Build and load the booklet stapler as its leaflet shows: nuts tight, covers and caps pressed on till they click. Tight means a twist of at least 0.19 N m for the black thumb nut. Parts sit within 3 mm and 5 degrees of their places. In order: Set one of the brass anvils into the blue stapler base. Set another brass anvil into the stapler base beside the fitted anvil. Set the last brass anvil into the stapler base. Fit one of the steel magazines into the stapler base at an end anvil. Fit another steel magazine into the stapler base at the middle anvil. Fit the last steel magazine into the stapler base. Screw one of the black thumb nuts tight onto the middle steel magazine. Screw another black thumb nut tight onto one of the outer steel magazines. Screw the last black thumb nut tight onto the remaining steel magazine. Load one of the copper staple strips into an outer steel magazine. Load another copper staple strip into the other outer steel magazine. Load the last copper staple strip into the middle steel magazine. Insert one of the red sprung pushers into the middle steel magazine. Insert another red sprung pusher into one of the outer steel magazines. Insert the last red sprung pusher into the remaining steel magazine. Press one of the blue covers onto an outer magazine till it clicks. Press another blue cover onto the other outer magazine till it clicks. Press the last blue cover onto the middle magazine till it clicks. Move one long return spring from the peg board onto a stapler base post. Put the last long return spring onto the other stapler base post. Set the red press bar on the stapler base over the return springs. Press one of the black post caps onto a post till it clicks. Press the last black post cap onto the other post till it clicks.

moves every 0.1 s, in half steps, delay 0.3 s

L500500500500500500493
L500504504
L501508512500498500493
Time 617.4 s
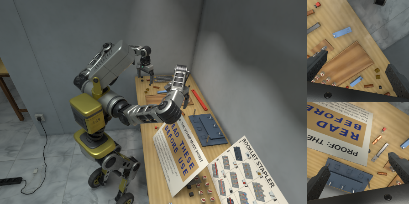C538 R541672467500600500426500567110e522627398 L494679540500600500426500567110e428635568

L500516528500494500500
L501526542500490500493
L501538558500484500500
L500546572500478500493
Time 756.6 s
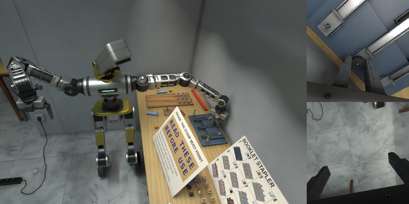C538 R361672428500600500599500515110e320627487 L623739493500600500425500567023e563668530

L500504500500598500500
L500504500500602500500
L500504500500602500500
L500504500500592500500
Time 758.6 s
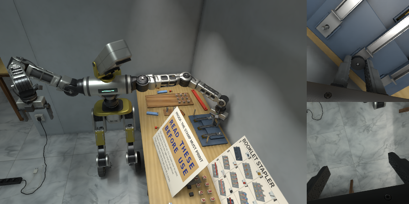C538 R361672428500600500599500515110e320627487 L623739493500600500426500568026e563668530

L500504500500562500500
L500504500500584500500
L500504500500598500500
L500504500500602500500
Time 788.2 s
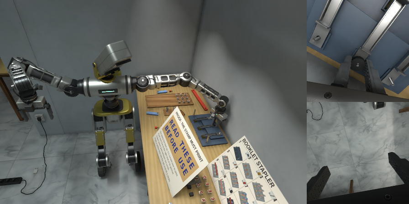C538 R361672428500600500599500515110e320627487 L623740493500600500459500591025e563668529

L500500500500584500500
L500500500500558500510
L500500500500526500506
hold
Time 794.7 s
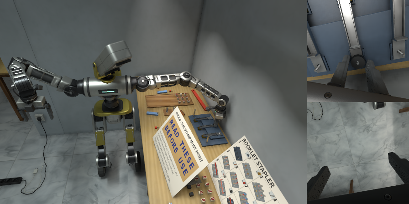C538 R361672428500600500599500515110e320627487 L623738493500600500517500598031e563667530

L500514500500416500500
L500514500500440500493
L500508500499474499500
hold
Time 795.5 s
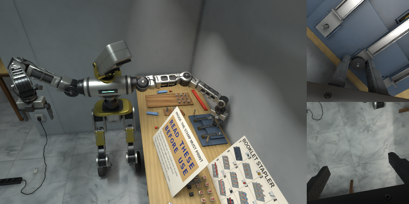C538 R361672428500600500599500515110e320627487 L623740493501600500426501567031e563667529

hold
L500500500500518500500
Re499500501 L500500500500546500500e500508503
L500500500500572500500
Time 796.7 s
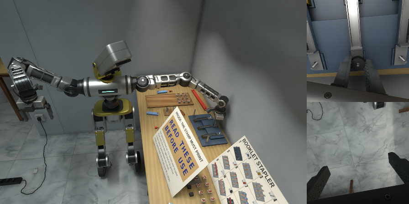C538 R361672428500600500599500515110e320627487 L623740493500600500522500598025e563668529

hold
L500496500500484500500
L500488500500454500500
L500484500500428500500
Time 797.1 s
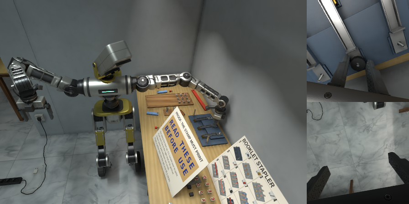C538 R361672428500600500599500515110e320627487 L623740493500600500547500588031e563668529

L500488500500410500500
L500496500500402500500
L500504500500400500500
L500510500500406500500
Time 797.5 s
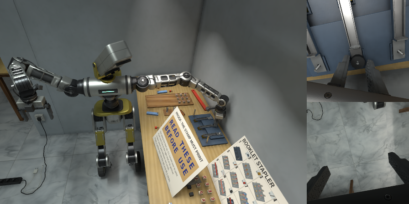C538 R361672428500600500599500515110e320627487 L623738493500600500517500598031e563667530

L500514500500416500500
L500514500500440500493
L500508500500474500500
L500502500500494500493
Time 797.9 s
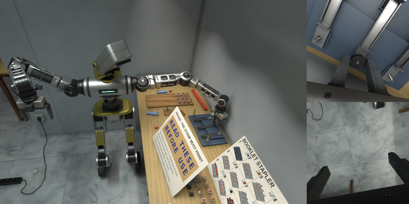C538 R361672428500600500599500515110e320627487 L623738493500600500447500585031e563667530

hold
L500500500500518500493
L500500500500548500504
L500500500500572500500
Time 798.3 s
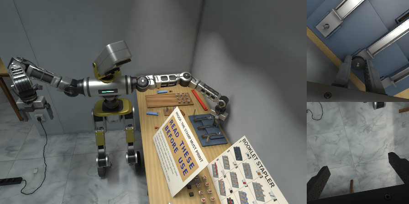C538 R361672428500600500599500515110e320627487 L623740493500600500426500567024e563667529

L500500500500590500500
L500500500500598500500
L500502500500600500500
L500502500500594500500
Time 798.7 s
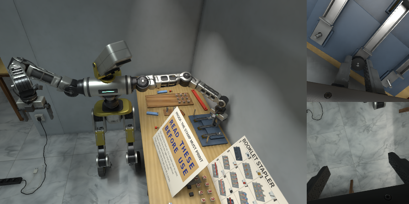C538 R361672428500600500599500515110e320627487 L623740493500600500451500587024e563667529

L500500500500584500500
L500500500500560500510
L500500500500528500507
hold
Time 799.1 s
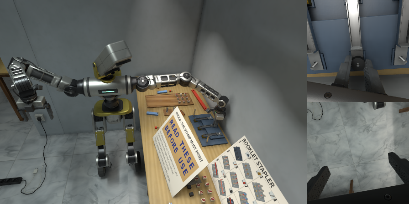C538 R361672428500600500599500515110e320627487 L623740493500600500521500598024e563667529

L500500500500502500500
L500496500500484500500
L500488500500454500500
L500486500500428500500
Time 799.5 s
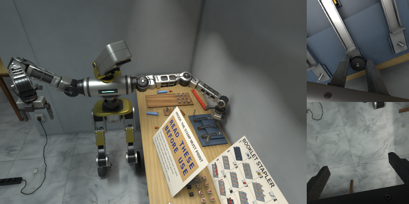C538 R361672428500600500599500515110e320627487 L623740493500600500547500588031e563667529

L500488500500410500500
L500494500500402500500e503506503
L500502500500400500500
L499510499499406501500
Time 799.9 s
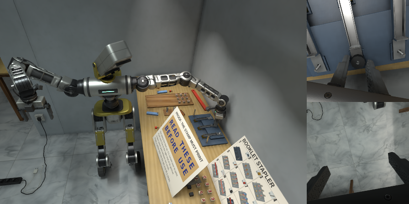C538 R361672428500600500599500515110e320627487 L623738493501600500517500598031e563666530

L500516500499416501500
L500514500500440500493
L500508500500474500500
L500502500500494500493
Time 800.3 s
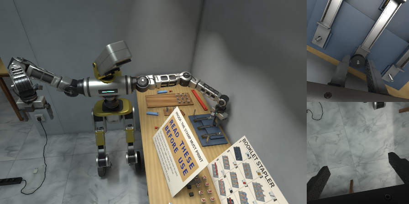C538 R361672428500600500599500515110e320627487 L622738493500600500447500585031e563667530

hold
L500502500500520500500
L500502500500554500500
L500502500500584500500
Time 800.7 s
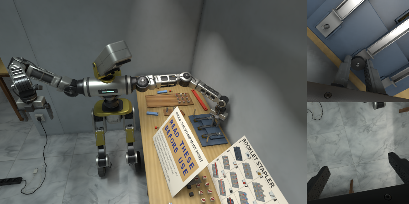C538 R361672428500600500599500515110e320627487 L623740493500600500426500567025e563668529

L500502500500604500500
L500502500500604500500
L500502500500594500500
L500502500500570500500
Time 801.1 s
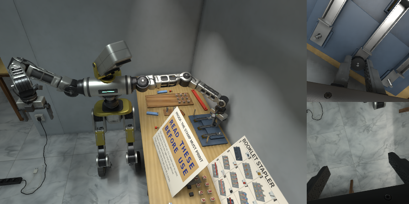C538 R361672428500600500599500515110e320627487 L622740493500600500454500589025e563668529

L500500500500534500500
hold
hold
L500500500500530500500
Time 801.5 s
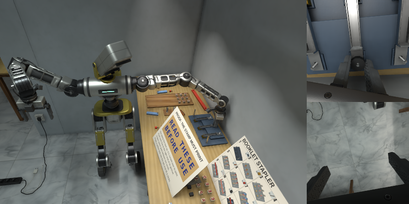C538 R361672428500600500599500515110e320627487 L623740493500600500519500598025e563668529

L500500500500554500500
L500500500500540500500
hold
L500500500500502500504
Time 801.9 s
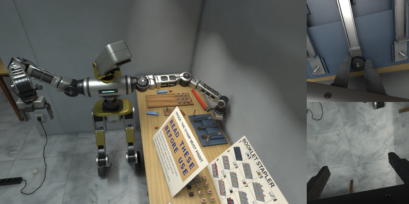C538 R361672428500600500599500515110e320627487 L623740493500600500531500595025e563668529

hold
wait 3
L500500500500500500510
L500500500500500500506
hold
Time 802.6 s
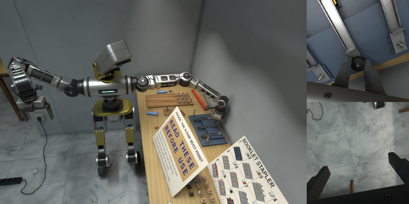C538 R361672428500600500599500515110e320627487 L623740493500600500547500588023e563668529

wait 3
L500492500
L500480500
L492470500500502500500
L482468499500504500520
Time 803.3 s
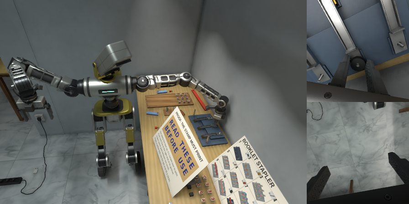C538 R361672428500600500599500515110e320627487 L622740493500600500547500588029e563668529

L466472501500510500500
L449478499500516500500e484476547
L428482499500524500500e480474555
L412486501500530500500e474472561
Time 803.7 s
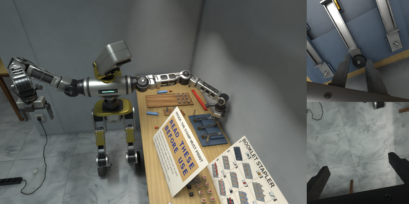C538 R361672428500600500599500515110e320627487 L621735493500600500549500587041e562665532

L402490500500538500500
L398496499501544501500
L395500501500546503500
L395500501500548503500
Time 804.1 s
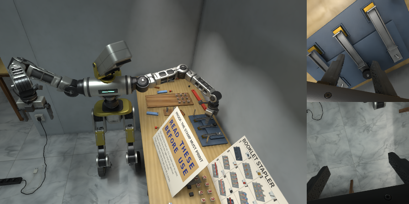C538 R361672428500600500599500515110e320627487 L606730492501600500563499578049e558659544

L394502500501546501500
L395504499501544501500
L400508500500542503500e482494522
L405512500499536501500
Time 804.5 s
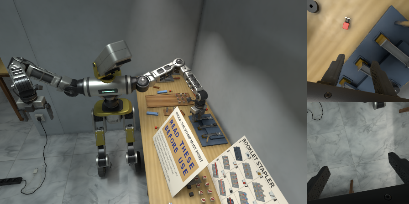C538 R361672428500600500599500515110e320627487 L583730493501600500586499552049e551653554

L418516498499528501500
L435520500501520501500
L459522500501510501500
L480518501
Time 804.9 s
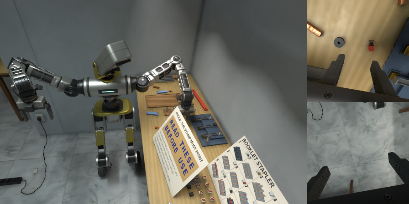C538 R361672428500600500599500515110e320627487 L560731492501600500597499523049e547651559

L494510500499502501500
hold
L500500500
hold
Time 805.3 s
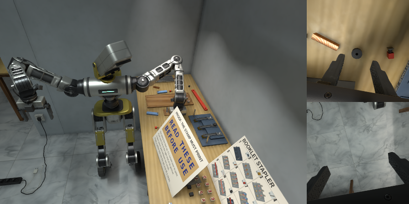C538 R361672428500600500599500515110e320627487 L551735492500600500599500514049e548651558

L500500500500500500493
L500508500
L501518499500500500495
L501530499
L500542500
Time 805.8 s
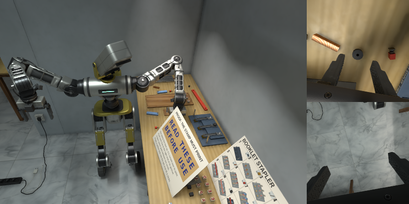C538 R361672428500600500599500515110e320627487 L550736492500600500599500513044e548651558

L500542500
L500534500e512514484
L501524501e508512488
L500518500e505508494
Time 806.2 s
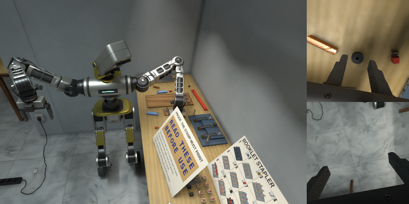C538 R361672428500600500599500515110e320627487 L550742492500600500599500513039e550652555

hold
L500502500
hold
hold
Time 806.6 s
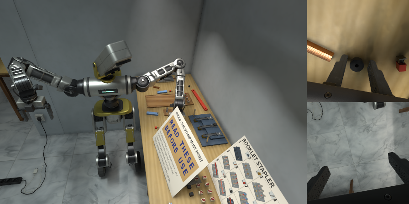C538 R361672428500600500599500515110e320627487 L551748492500600500599500513039e552654553

L500500500500500500493
hold
L500500500500500500493
hold
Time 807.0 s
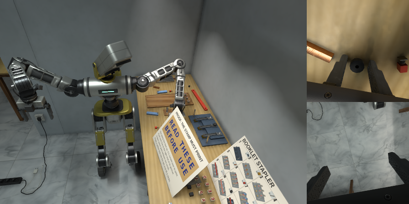C538 R361672428500600500599500515110e320628487 L551749492500600500599500513036e552654553

L500500500500500500493
hold
hold
hold
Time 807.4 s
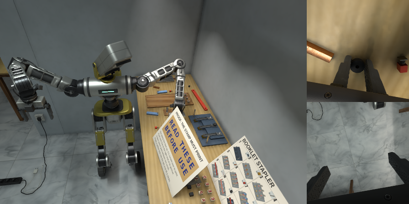C538 R361672428500600500599500515110e320628487 L551749492500600500599500513025e552654553

L500490500
L500478500500498500500
L503466500500492500500
L507456498500486500500
L515454495500480500500
L524458492500474500500
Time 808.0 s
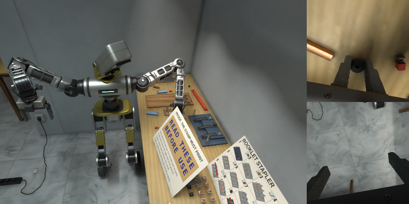C538 R361672428500600500599500515110e320627487 L551746492500600500599500513025e551653554

L534462490500468500500
L543466488500462500500
L553472486500454500500e508512494
L560478485500448500500
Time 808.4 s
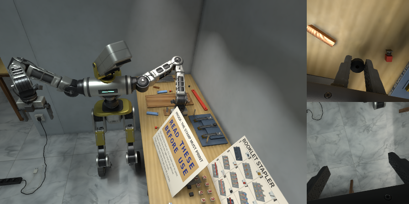C538 R361672428500600500599500515110e320627487 L554737491500600500596500528025e549651557

L569484482500440500500
L573488480501432499500
L574492479501428499500
L576496480500426500500
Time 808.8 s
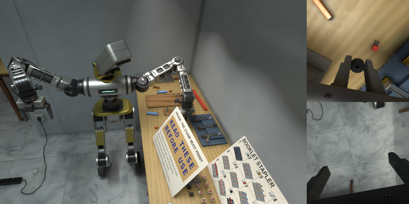C538 R361672428500600500599500515110e320627487 L565730488500600500581500559025e550653556

L576498480499426499500
L574498479500426497500
L574500479501426499500
L577502478500426500500
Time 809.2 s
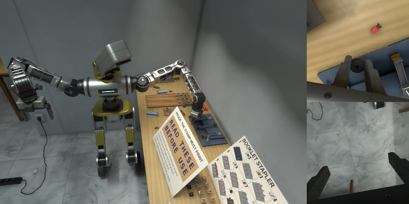C538 R361672428500600500599500515110e320627487 L582728484500600500538500592025e555655548

L581502480499426499500
L585504478500428497500
L587506477500434497500
L584512477500440497500
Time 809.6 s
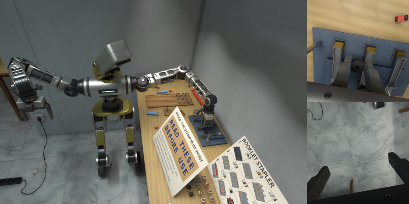C538 R361672428500600500599500515110e320627487 L598728479499600500482499598025e560660538

L571516482500454497500
L555520485501468499500
L535518491501482499500
L518516495501492499500
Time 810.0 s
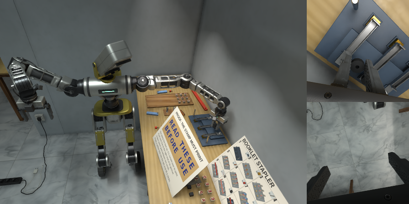C538 R361672428500600500599500515110e320627487 L617730474499600500435500576025e564670523

L508510497
hold
hold
hold
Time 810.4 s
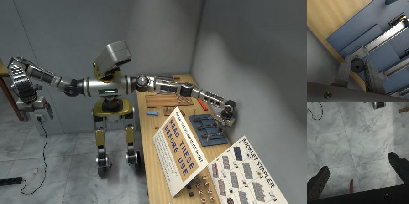C538 R361672428500600500599500515110e320627487 L625734472499600500423499564025e564676509

L501500501499500499500
L500502500
L500504500
L500508500
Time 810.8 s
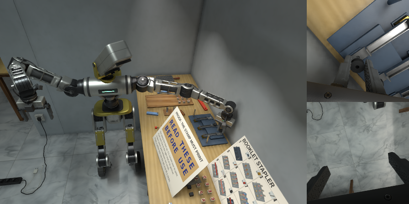C538 R361672428500600500599500515110e320627487 L625734472500600500423500564025e564677509

L500512500
L500512500
hold
L500504500
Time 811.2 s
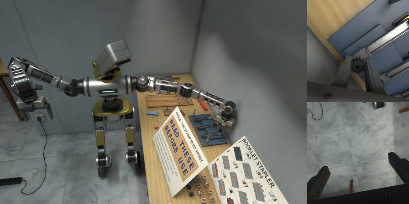C538 R361672428500600500599500515110e320627487 L626735472500600500423500564025e564677509

hold
hold
L500506500
L500510500
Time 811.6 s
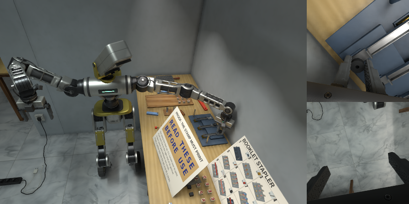C538 R361672428500600500599500515110e320627487 L625737472500600500423500564025e564677509

L500512500
L500510500
hold
hold
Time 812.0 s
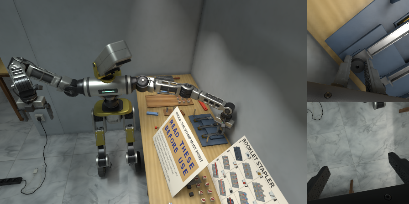C538 R361672428500600500599500515110e320627487 L625738472500600500423500564025e564677509

L500500500500532500500
L499502501501566499500
L500502503500586500500
L500502503500598500500
